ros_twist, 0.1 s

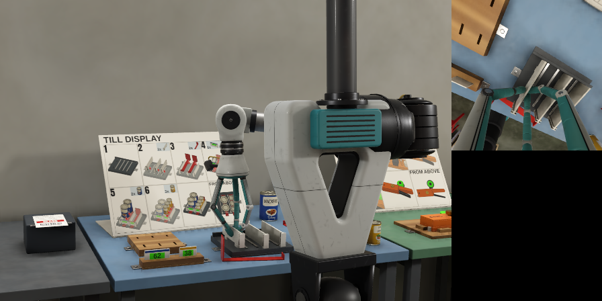R 502 -59 868, -7 -3 -100, -10 -99 3, 0, tips 0 -8 198, 4 3 198, -3 3 199. Base. Camera -892 672 1298, 89 -44 -14, -45 -89 2

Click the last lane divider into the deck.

twist: {linear: {x: 0.000, y: 0.000, z: 0.000}, angular: {x: 0.00, y: 0.00, z: 0.00}}
gripper: {position: 0.014}
thumb: {thumb_x: 0.000, thumb_y: 0.000, thumb_z: 0.000}
index: {index_x: 0.000, index_y: 0.000, index_z: 0.000}
middle: {middle_x: 0.000, middle_y: 0.000, middle_z: 0.000}
cmd_vel: {linear: {x: 0.000, y: 0.000}, angular: {z: 0.00}}
